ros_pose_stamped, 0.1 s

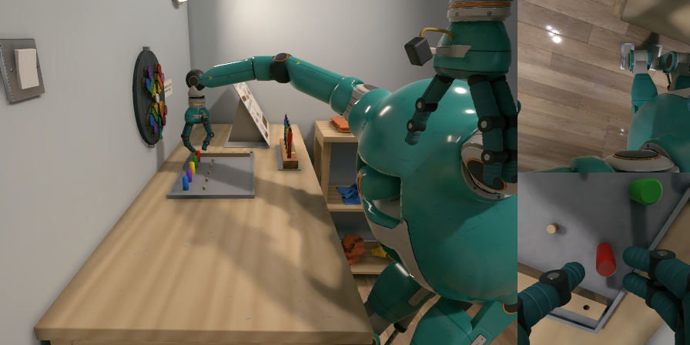R 476 -638 64, 3 1 -100, 96 29 3, 29, tips 0 -23 146, 12 23 146, -12 22 147. L 242 285 310, 0 0 -100, 0 -100 0, 126, tips 0 75 145, 12 -74 147, -12 -74 147. Base. Camera 580 645 441, -23 -91 -35, -97 25 0
right_pose: {position: {x: 0.4759, y: -0.6381, z: 0.0639}, orientation: {x: 0.598, y: 0.802, z: 0.014, w: 0.010}}
right_gripper: {position: 0.0287}
right_thumb: {thumb_x: 0.0000, thumb_y: -0.0234, thumb_z: 0.1459}
right_index: {index_x: 0.0115, index_y: 0.0225, index_z: 0.1464}
right_middle: {middle_x: -0.0115, middle_y: 0.0224, middle_z: 0.1472}
left_pose: {position: {x: 0.2424, y: 0.2850, z: 0.3097}, orientation: {x: 1.000, y: 0.000, z: 0.000, w: 0.000}}
left_gripper: {position: 0.1261}
left_thumb: {thumb_x: 0.0000, thumb_y: 0.0751, thumb_z: 0.1454}
left_index: {index_x: 0.0115, index_y: -0.0740, index_z: 0.1466}
left_middle: {middle_x: -0.0115, middle_y: -0.0740, middle_z: 0.1466}
base: {forward: 0.0000, left: 0.0000, turn_left: 0.000}

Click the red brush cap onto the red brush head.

right_pose: {position: {x: 0.4757, y: -0.6383, z: 0.0578}, orientation: {x: 0.598, y: 0.802, z: 0.014, w: 0.010}}
right_thumb: {thumb_x: 0.0000, thumb_y: -0.0235, thumb_z: 0.1458}
right_index: {index_x: 0.0115, index_y: 0.0230, index_z: 0.1472}
right_middle: {middle_x: -0.0115, middle_y: 0.0225, middle_z: 0.1471}
left_pose: {position: {x: 0.2423, y: 0.2851, z: 0.3098}, orientation: {x: 1.000, y: 0.000, z: 0.000, w: 0.000}}
base: {forward: -0.0001, left: -0.0001, turn_left: 0.000}
